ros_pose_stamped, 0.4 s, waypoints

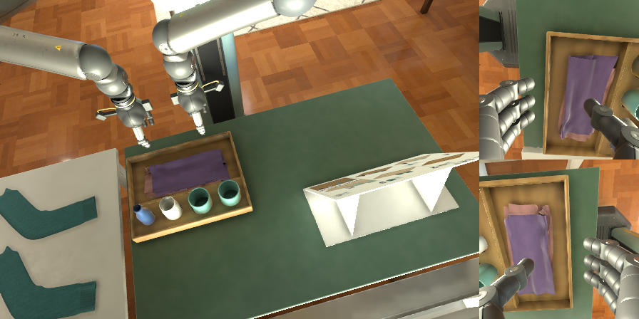R 324 -268 178, 0 -1 -100, -100 0 0, 60, tips 0 -40 145, 23 38 146, 0 38 146, -23 38 146. L 330 -96 179, 0 0 -100, 100 -1 0, 59, tips 0 40 145, 23 -38 147, 0 -38 147, -23 -38 147. Base. Camera 939 -53 933, -50 5 -87, 25 96 -9
right_pose: {position: {x: 0.3236, y: -0.2683, z: 0.1782}, orientation: {x: 0.707, y: -0.707, z: 0.001, w: 0.004}}
right_gripper: {position: 0.0601}
right_thumb: {thumb_x: 0.0000, thumb_y: -0.0396, thumb_z: 0.1449}
right_index: {index_x: 0.0230, index_y: 0.0376, index_z: 0.1463}
right_middle: {middle_x: 0.0000, middle_y: 0.0382, middle_z: 0.1463}
right_ring: {ring_x: -0.0230, ring_y: 0.0382, ring_z: 0.1465}
left_pose: {position: {x: 0.3303, y: -0.0963, z: 0.1795}, orientation: {x: 0.711, y: 0.703, z: 0.001, w: 0.000}}
left_gripper: {position: 0.0594}
left_thumb: {thumb_x: 0.0000, thumb_y: 0.0396, thumb_z: 0.1454}
left_index: {index_x: 0.0230, index_y: -0.0379, index_z: 0.1468}
left_middle: {middle_x: 0.0000, middle_y: -0.0375, middle_z: 0.1471}
left_ring: {ring_x: -0.0230, ring_y: -0.0379, ring_z: 0.1468}
base: {forward: 0.0000, left: 0.0000, turn_left: 0.000}

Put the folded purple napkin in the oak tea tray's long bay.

finished: true
